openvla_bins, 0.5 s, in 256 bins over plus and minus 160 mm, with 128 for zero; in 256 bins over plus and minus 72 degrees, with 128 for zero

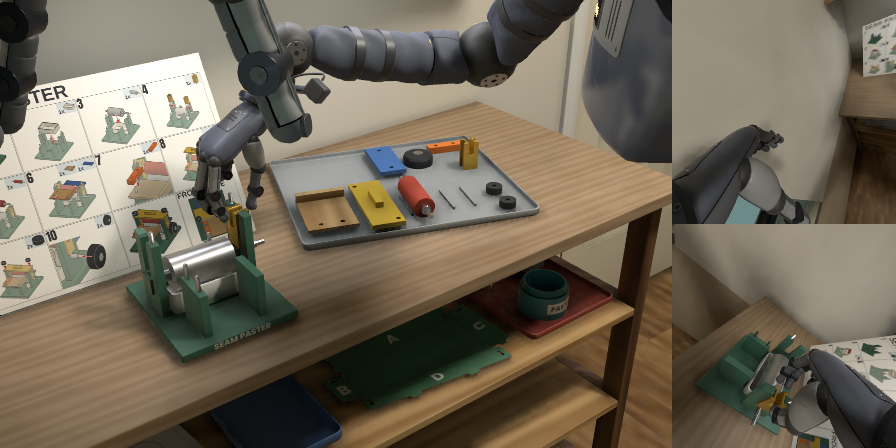R -138 -25 1069, 3 88 48, -83 29 -48, 31, tips 15 24 124, 24 70 126, 6 69 125, -10 41 64, -22 40 58. L -78 -44 303, 4 87 48, 99 2 -12, 96, tips 15 12 123, 21 -106 124, 4 -106 125, -13 -107 122, -28 -104 102. Base. Camera 619, -4 -87 -48

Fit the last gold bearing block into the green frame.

128 114 121 128 128 128 81 128 128 128 128 128 128 128 128 128 128 128 128 128 127 129 128 128 128 128 128 128 255 128 128 128 128 128 128 128 128 128 128 128 128 128 128 128 128 128 128
